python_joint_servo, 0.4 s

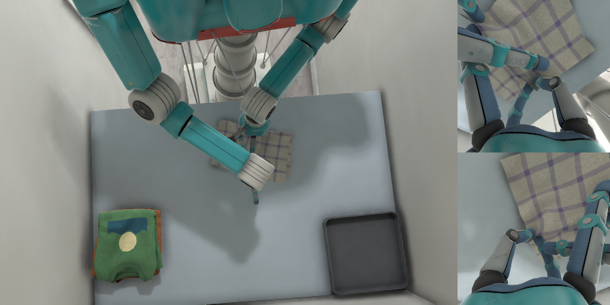R joints 37 -2 -43 60 29 -92 -47, 397 -30 851, -13 -2 -99, -9 100 -1, 1, tips 0 -6 123, 96 0 108, 0 8 123, -99 0 106. L joints 5 -8 -45 91 -6 -95 122, 291 3 855, 12 -2 -99, -23 -97 0, 1, tips 0 6 123, 97 0 108, 0 -8 123, -98 0 107. Torso joints 629. Base. Camera 482 -100 1932, -13 2 -99, 16 99 0
right.servo_j([0.646, -0.035, -0.754, 1.049, 0.509, -1.607, -0.826])
right.gripper.move(0.001)
right.move_thumb(0.000, -0.006, 0.123)
right.move_index(0.096, 0.000, 0.108)
right.move_middle(0.000, 0.008, 0.123)
right.move_ring(-0.099, 0.000, 0.106)
left.servo_j([0.093, -0.142, -0.780, 1.593, -0.107, -1.656, 2.136])
left.gripper.move(0.001)
left.move_thumb(0.000, 0.006, 0.123)
left.move_index(0.097, 0.000, 0.108)
left.move_middle(0.000, -0.008, 0.123)
left.move_ring(-0.098, 0.000, 0.107)
torso.move(0.629)
base.move(0.000, 0.000, 0.000)

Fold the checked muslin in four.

right.servo_j([0.636, -0.025, -0.748, 1.083, 0.506, -1.615, -0.806])
right.gripper.move(0.000)
right.move_thumb(0.000, -0.002, 0.121)
right.move_index(0.100, 0.000, 0.104)
right.move_middle(0.000, 0.002, 0.120)
left.servo_j([0.098, -0.142, -0.786, 1.598, -0.114, -1.665, 2.133])
left.gripper.move(0.000)
left.move_thumb(0.000, 0.002, 0.120)
left.move_index(0.100, 0.000, 0.104)
left.move_middle(0.000, -0.002, 0.119)
left.move_ring(-0.098, 0.000, 0.106)
